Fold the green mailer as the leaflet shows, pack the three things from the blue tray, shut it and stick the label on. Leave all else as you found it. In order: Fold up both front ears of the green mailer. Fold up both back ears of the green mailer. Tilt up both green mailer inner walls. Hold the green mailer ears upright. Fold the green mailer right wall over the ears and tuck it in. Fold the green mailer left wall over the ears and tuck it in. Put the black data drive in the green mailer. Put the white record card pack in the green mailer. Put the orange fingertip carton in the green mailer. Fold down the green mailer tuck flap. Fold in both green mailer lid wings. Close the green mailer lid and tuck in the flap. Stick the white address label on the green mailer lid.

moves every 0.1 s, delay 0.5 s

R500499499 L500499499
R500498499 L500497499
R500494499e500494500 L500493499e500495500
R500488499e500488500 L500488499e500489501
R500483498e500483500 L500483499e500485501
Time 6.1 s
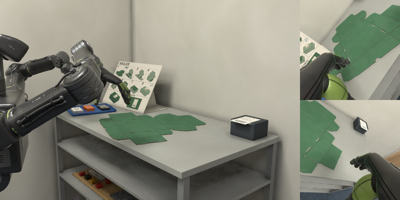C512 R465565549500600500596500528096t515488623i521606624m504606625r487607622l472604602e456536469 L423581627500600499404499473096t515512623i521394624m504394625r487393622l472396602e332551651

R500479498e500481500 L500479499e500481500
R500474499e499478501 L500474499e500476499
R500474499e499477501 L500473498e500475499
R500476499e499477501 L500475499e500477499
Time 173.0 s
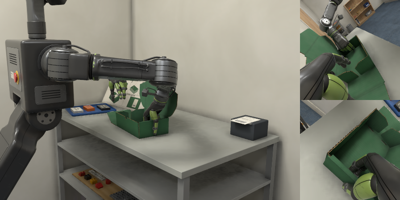C512 R506607585513596475437527572005t517536624i523557625m505555623r489543556l478542551e513533511 L459584653515596477449527582096t515510624i523397625m506396625r490460566l478461560e371548667

R497494499504503501500t498489500m500510501r500499504l500499503 L498504503499500499500t500498499i500504500m500505500r500500501l500500501
R496493499505505502500t498488500i500513500m500513501r501497505l501498506 L498503503499500499500t500499499i500503499l500500501
R496493499506506502500t498498500i500502500m500504501r500499504l500499504 L498504503t500501499i500502499m500504500l500500501
R496493499506506502500t499495500i500504500m500508501r500501504 L498504503500501499500t500497500i500503500m500505500
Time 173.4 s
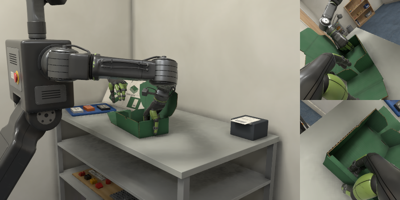C512 R506607585514596475437528572009t518534624i523560625m507557623r490543556l478542551e513532511 L459586655515596476450528582086t515502625i523402626m506400625r490460565l479461559e371549667

R497494499506505502500t499500500i500499500m500502500r500501503l500500502 L498504503t500495500i500505500m500505500
R496495500505505502500t500493500i500506500m500508500r500500502e500499491 L499503503499500500500i500505500m500505500
R496496500504504501500t500499500i500501500m499502500l501500502e500498494 L499503503499500500500t500496500i500505500m500505500
R497497500503503501500t500493500i500507500m499507500r500499501e500499496 L498504503499501499500t500497500i500505500m500505500
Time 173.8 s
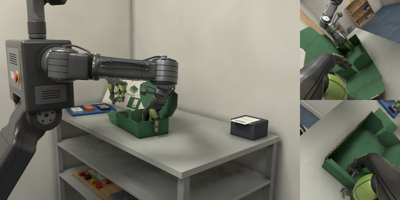C512 R505605586511597479440524576032t516523624i523572625m507568624r490542560l478540554e513532508 L458588656516595474450531581079t515500625i524406626m506405625r490460566l479461560e371550667

R497498500502503501500t500499500i500501500m500501500 L498505503t500495500i500505500m500505500
R497498501501502500500t500492500i500508500m500507500r500499501 L498503503t500491500i500504500m500505500
R498499502500501499500t500499500i500501500m500502500r500499501 L498503502t500496500i500505500m500505500
R498500502499500499500t500492500i500508500m500507500 L498504502500500500500t500497500i500505500m500505500
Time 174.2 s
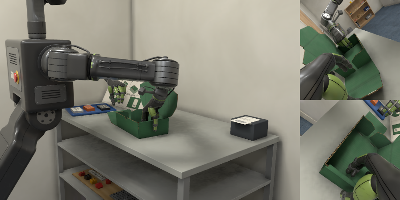C512 R503603586507599486446515583040t515519624i523574625m507574625r490542564l478539558e513532502 L458590658516595473451532581071t515496625i524411625m506411625r490460566l479461560e371551666

R498501502498500499500t500499500i500501500m500501500r500500501 L498504502t500497500i500505500m500505500
R498502502t500492500i500508500m500507500 L499504502i500505500m500505500
R498501502499500499500t500498500i500501500m500501500 L499504502500500499500t500495500i500505500m500505500
R498501501498500499500t500492500i500508500m500508500 L498504501i500505500m500505500
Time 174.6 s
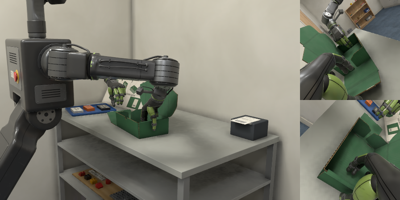C512 R502602587506599489449512585050t515514625i523579625m506580625r490541565l479540559e513532501 L457593660517594472452533581059t515491625i524416625m506417626r490460566l479461560e372552666

R499502501 L498504501500500500500t500495500i500505500m500505500
R499504501499500499500 L498504501t500495500i500505500m500504500
R499506501 L498504501t500495500
R499508500t500499500 L499503500t500495500
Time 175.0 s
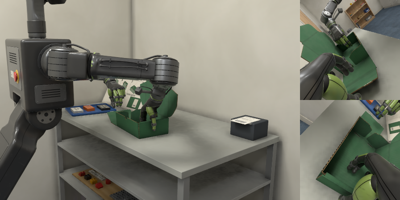C512 R501603588507599487450515585061t515509625i524585625m506585625r490540566l479540559e513531504 L457595661517594472452533581048t515486625i524422626m506423626r490460566l479461560e372552666

R499509499 Lt500494499i500504499m500504499r500500499l500500499
R499507499 Lt500488497i500506499m500506498r500500497l501500497
Lt499499500i500499500m501500500r500499500l501500500
Rt501501500 Lr500500501l500500501
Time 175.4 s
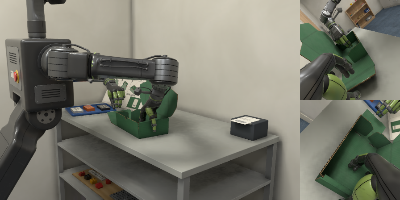C512 R501604589508598485450518585076t515501625i524593625m506592625r490540566l479540559e513532506 L456597663517594471452534581037t515481625i524429626m506429626r490460566l479461560e373553665

Ri500502500m500503501 L500499500t500505501m500496501
hold
Rt500502500
Ri500503500m500504501
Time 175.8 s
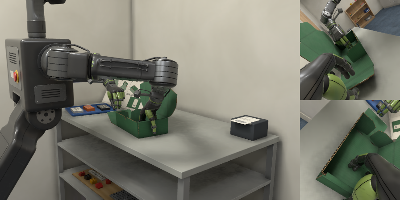C512 R500606590508599485450517585077t515499624i524592625m506591625r490540566l479540559e513533507 L456598663517594471452534581024t515473624i524434625m506434625r490460565l479461559e373554665

hold
Rm500505501
Ri500504500 L500499500
Ri500504499m499505500
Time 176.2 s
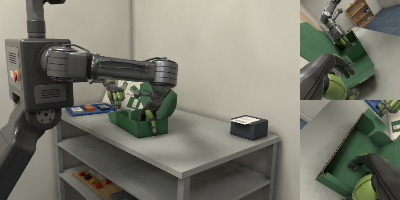C512 R500606590508599486450516585076t515501624i524592626m507591625r490540566l479540559e513533506 L456598663517594471452534581030t515475624i524431625m506430625r490460566l478461560e373554665

Rm499506500
R499506498 L500502499
R499506498 L501512500498500499500
R499507498t499500500i500504500m499506501 L504521499497500499500
Rt500499500 L507518495498500499500
R500508498m499507501 L508509489
Ri500505500 L508500486
L508494485
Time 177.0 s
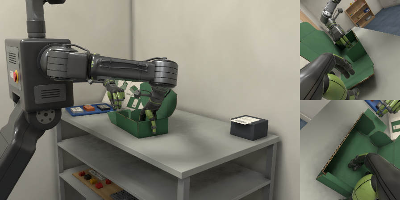C512 R501606590508599486450516585076t515501624i524592625m506592625r490540566l479540559e513533506 L456599663518594471452534581030t515475624i524431625m506430625r490460566l478461560e373554665

Ri500505499m500507501 L508489486e499496503
R499508498t500501500 L508484486501500500500
Ri499506499m500507501 L508477485502500501500
L509472484503500502500
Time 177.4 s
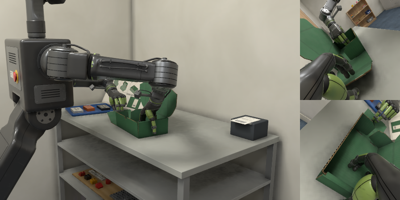C512 R501606590508599487450515585077t515500624i524592626m506592625r490540566l479540559e513534506 L459606660519593468453537580030t515475624i524431625m506430625r490460566l478461560e377558663

Rm499508500 L511471481504500503500
Ri500502499 L513473478505500503500
Rm500509501 L514476475505500503500t500498500
Ri500501500 L515479473505500503500
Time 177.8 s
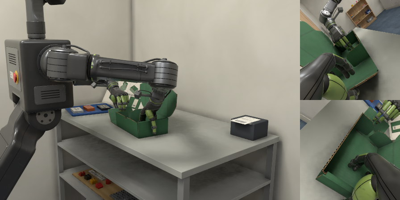C512 R501607590508599487450515585078t515500624i524594625m506592625r490540566l479540559e513534506 L462601654518593470453535581030t515476624i524431625m506430625r490460566l478461560e376557664

L515482472505500503500e516490502
Ri500500501e500498506 L515485474504500502500t500497500
L509491484t500496500
Ri500499500
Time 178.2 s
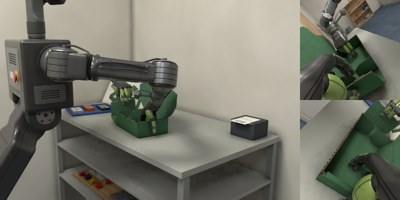C512 R501607590508599487450515585078t515501624i524595625m506593625r490540566l479540559e513534506 L467589646514596476451528583032t515477624i524431625m506430625r490460566l478461560e378552666

Rm499509501 L499500500500500500500
Ri499498500 Lt500497499
Rt500500501m499510501 L501499497
Ri500498500 L508499486502500501500t500498499
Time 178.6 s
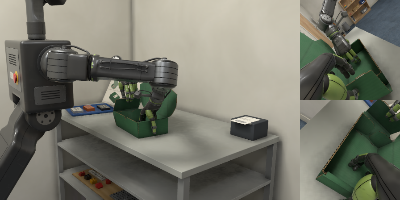C512 R501606590508599487450515585078t515501624i524596625m507593625r490540566l479540559e513534506 L474582635511598483450520584032t515477625i524431625m506430625r490460566l478461560e385549666

Ri500497500 L513496478505500503500
Rm499511501 L509488484
Rt500503501i500498501m500500501 L501480498502500501500t500499500
Rt500507501i500497501m500496501r500500498l500500498 L492480514
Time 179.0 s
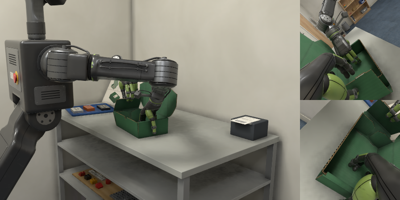C512 R501607590508599487450515585078t515500624i524595625m506592625r490540566l479540559e513533506 L474582634510598483450520584029t515475625i524431625m506430625r490460566l478461560e385548666

Rm500495500r500500497 L485483526499500499500
Rl500500497 L480493534498500499500t500501500
Rr500500497 L479503538497500498500t500499500m500501500e478498504
Rt500504500r500501498 L479507539497500498500t500501500i500501500
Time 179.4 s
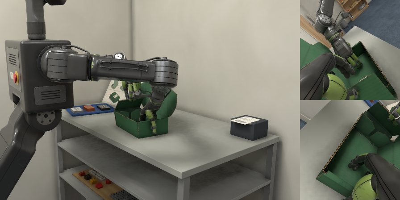C512 R501607590508599487450515585078t515499625i523592625m506593625r490540566l479540559e513533506 L477578628507599487450515585029t515474624i524431625m506430625r490460566l478461560e391547665

Rr500501498 L480506535497500498500
Rr500501498l501501499 L488503520
Rr500501498l501501498 L496500506
Rt500501500i500499500m500501500r500501498
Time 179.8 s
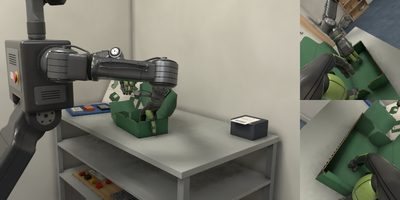C512 R501607590508599487450515585073t515502625i524592626m506589625r490540563l478540557e513533506 L471574640509599486450516585029t515474624i524431625m506430625r490460566l478461560e386544667

Rt500499500i500501500l500500499 L501499499
Rt500498500m500502500r500500501l500500501 L498501503
Rt500498500m500502500r500499502l500499502 L489507518498500499500
Rt500498500i500502500r500499503 L481514531495500497500
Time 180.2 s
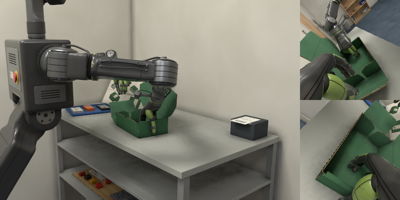C512 R501607590508599487450515585071t515503625i524591626m506588625r490541561l479540555e513533506 L464576652511598482450521584028t515475624i524431625m506431625r490460566l478461560e378544668

Rl500499502 L481520531494500496500
Rm500501500r500500502 L486524523494500496500
Rl500500502 L493527512493500496500
Rr500500502 L498528504493500496500
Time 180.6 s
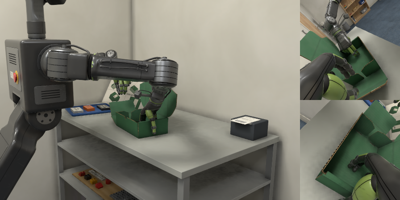C512 R501607590507599487450515585074t515501625i524591626m506589625r490542560l479540555e513533506 L464576653511598482451521584028t515475624i524431625m506431625r490460566l478461560e378544668

L502524497493500496500e505512496
L505516491493500496500t500502500i500498500m500498500
L508500486494500496500
Rt499500500 L510488482494501496500t500505500i500495500m500495500
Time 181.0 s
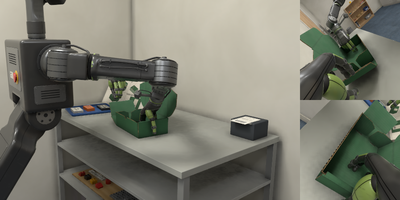C512 R501607590508599487450515585077t515499624i524591626m506590625r490541563l478539557e513533506 L457586665517595473452532582028t515475624i524431625m506431625r490460566l478461560e374548667

L512484479493501496500m500495500
L513486477493500496500t500505500i500495500m500494500
Rl501500501 L513490476493500496500m500495500
Rt500501500 L513494476493500496500t500504500i500496500m500494500
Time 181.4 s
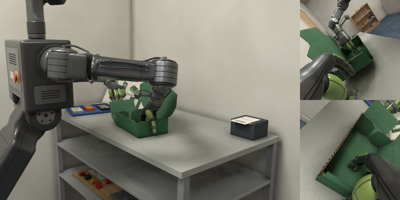C512 R501607590507599487450515585077t515499624i524591625m506590625r490541564l478539558e513533506 L458595663523590463454544577030t515476624i524431625m506431625r490460566l478461560e375554665

L514499476494500496500m500495500e505508496
L514503476494500497500t500504500i500497500m500494500
L513505477494500496500m500497500
L513507477494500496500i500497500m501500500
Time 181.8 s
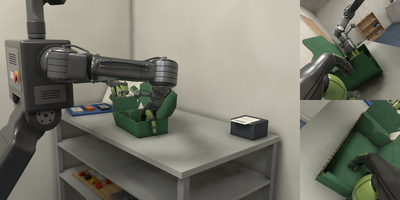C512 R501607590507599487450515585077t515498624i524591625m506590625r490541564l478539558e513533506 L464588653528584454458554573041t515481624i524425625m506425625r490460566l478461560e376556664

L513510478496500498500m500501500
L511511480498500499500m500502500
L506507488
L502502496
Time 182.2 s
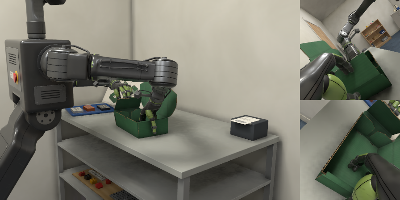C512 R501607590507599487450515585077t515498624i524591625m506590625r490541565l479539559e513533506 L470588643532578446461563567049t514485624i524422625m506419625r490460566l478461560e378560662

Li500501500
Lm500502500
L501500499501500501500t501496500i500504500m500505500
L503503494506500504500
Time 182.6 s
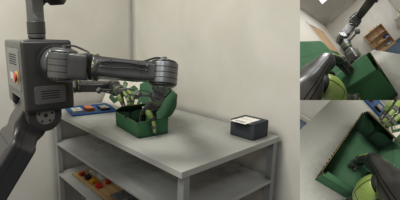C512 R501607590507599487450515585077t515498624i524591625m506590625r490541565l479539559e513533506 L475592634534573441463568564052t514486624i524420625m506419625r490460566l478461560e382566659

L505505490512499507500t500495500i500505500
L505505491514499508500t500496500i500504500m500505500e503485508
L504505494514500508500t500496500i500499500m499500500
L503505496514500508500t500497500i500498500m500498500
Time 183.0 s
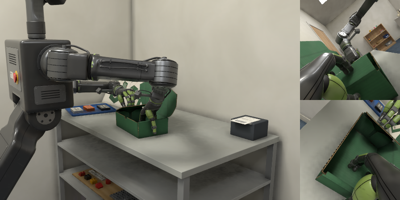C512 R501607590507599487450515585077t515498624i524591625m506591625r490541565l479539559e513533506 L475592634534574442463568564051t514486624i524420625m507419625r490460566l478461560e382566659

L501506496511500507500t500495500i500504500m500503500
L499508499505499502500i500507499m500506499r500500498l501500498
L498510501501499498500t500496499
L497508502501499496500t500495499i499506499m500504499r500499498
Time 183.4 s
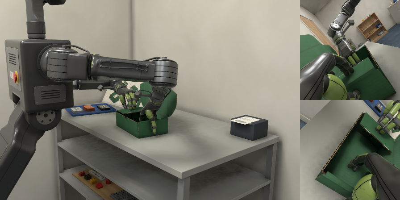C512 R501607590507599487450515585077t515498624i524591625m506591625r490541565l479539559e513533506 L477595631527585455457552573041t515481624i524426625m507424625r490460566l478461560e383562661

L497504502502498496500t501495499r500499498l500500499
L497503501503498496500m500502500
L498503501503498496500i500503500m500502500l500500499
Li500503500
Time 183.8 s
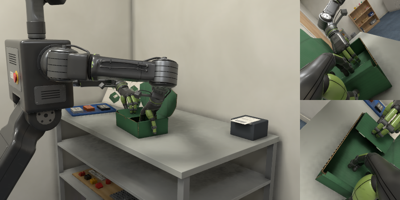C512 R501607590507599487450515585077t515498624i524591625m506591625r490541565l479539559e513533506 L477598631522592466453540579037t515478624i524427625m506426625r490460565l479461559e384559662

L499501500501499499500t500497500i500503500m500502500
L500500499505500501500t500496500i500504500m500502500
L500501499509500504500t500495499i500505499m500503499r500500499
L500501499511499505500t500494499i500506499m500504499l500499499
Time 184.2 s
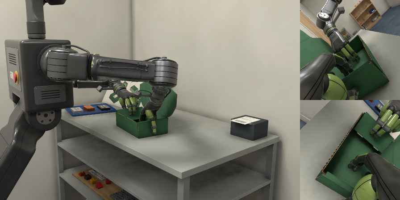C512 R501607590507599487450515585077t515498624i524591625m506591625r490541565l479539559e513533506 L476600632528591470454540579030t515474623i523430625m506429624r490459563l479461557e381560662

L500500498511499505500t500493498i499507499m500504499
L500500498511500505500t500493498m500504499r500500499
L501500498511500506500t500492498i499506499m500504499l500500499
L501501498512500507500t500491498i500507498m500504499r500499499e512487503
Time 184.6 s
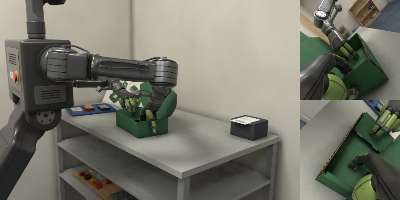C512 R501607590507599487450515585077t515498624i524591625m506591625r490541565l479539559e513533506 L476600632528593476453535581026t515472624i523431625m506431624r490459563l479461557e380559663

L501501498512500507500t501490498m500504500r500499499
L501502498512500507500t501488497i499508498m500504499r500499499l501500499
L500503498511500508500t501487496m500505499
L500503498511500508500t500485496i499508499m499506499r500500499
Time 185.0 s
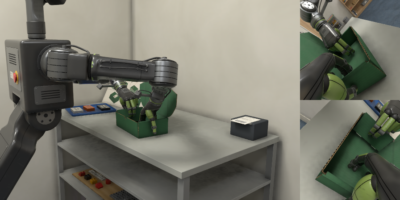C512 R501607590507599487450515585077t515498624i524591625m506591625r490541565l479539559e513533506 L476601632520598492450517585019t515468623i523435625m506435623r490459562l478460556e382555664

L500503498511500507500t501484495i499508499l500499499
L500503499507500504500t501482494i499508498m500506498r499500499
Lt501480493i499509498m500507498r499500499
L499502500500500501500t502478492l500500499
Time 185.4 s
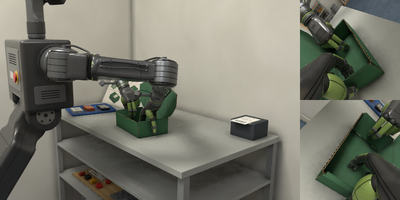C512 R501607590508599487450515585077t515498624i524591625m506591625r490541565l479539559e513533506 L476601632510599510450497586016t515468623i523437624m506437623r490458560l479460555e388550665

hold
Lt502477491i499510497m500508497r500499499
Lt502475490i499511496m500510496
L499502500497500498500t502474489i498512496r500499498l500500499
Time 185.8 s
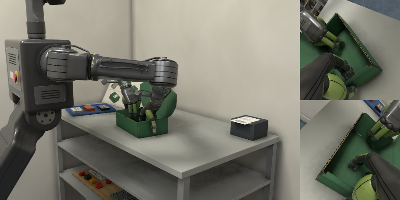C512 R501607590507599487450515585077t515498624i524591625m506591625r490541565l479539559e513533507 L476601632503598522450483585013t515467623i523440624m506439623r490458559l479459554e393548664

L498500501490500494500t502473489m499510496
L498498502485501492500t502472488i498512496m499511495
L498497502484501491500
L499497501487500492500t503472487i498515494m499512494l501499499
